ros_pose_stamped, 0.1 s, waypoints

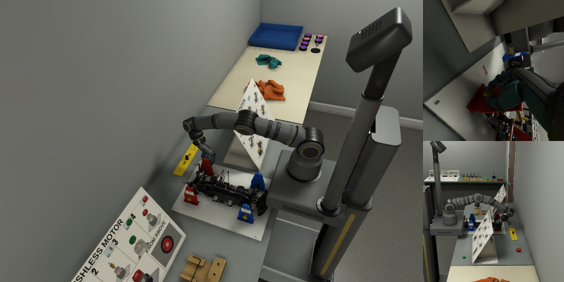R 498 59 51, 3 42 -91, -100 0 -3, 0, tips 9 31 102, 22 48 105, 6 37 56. Base. Camera 68 870 1066, 32 -66 -68, -92 -39 -6
pose: {position: {x: 0.4981, y: 0.0591, z: 0.0512}, orientation: {x: -0.691, y: 0.689, z: 0.143, w: 0.164}}
gripper: {position: 0.0000}
thumb: {thumb_x: 0.0091, thumb_y: 0.0312, thumb_z: 0.1020}
index: {index_x: 0.0218, index_y: 0.0483, index_z: 0.1045}
middle: {middle_x: 0.0056, middle_y: 0.0367, middle_z: 0.0556}
base: {forward: 0.0000, left: 0.0000, turn_left: 0.000}

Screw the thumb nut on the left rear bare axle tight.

pose: {position: {x: 0.4978, y: 0.0605, z: 0.0495}, orientation: {x: -0.685, y: 0.695, z: 0.171, w: 0.139}}
thumb: {thumb_x: 0.0158, thumb_y: 0.0475, thumb_z: 0.0963}
index: {index_x: 0.0166, index_y: 0.0331, index_z: 0.0967}
middle: {middle_x: 0.0056, middle_y: 0.0367, middle_z: 0.0532}
base: {forward: -0.0001, left: -0.0002, turn_left: -0.001}
